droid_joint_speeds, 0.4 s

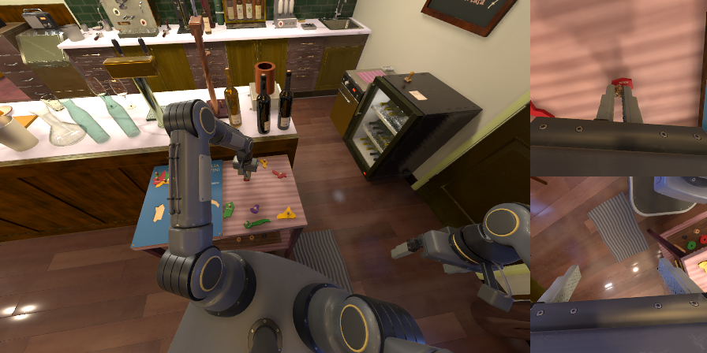R joints -5 -21 -16 126 -27 73 -2, 236 -330 287, 0 0 -100, 0 100 0, 110. L joints 3 52 -8 88 -21 40 14, 525 254 42, 0 0 -100, -9 100 0, 10. Torso joints 493. Base. Camera 43 20 766, 56 16 -81, 28 -96 0

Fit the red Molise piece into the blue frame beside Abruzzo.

[0.00, 0.00, 0.00, 0.00, 0.00, 0.00, 0.00, 0.00, 0.16, -0.38, -0.05, 0.33, 0.00, -0.04, -0.12, 0.94, 0.000, 0.000, 0.000, 0.000]
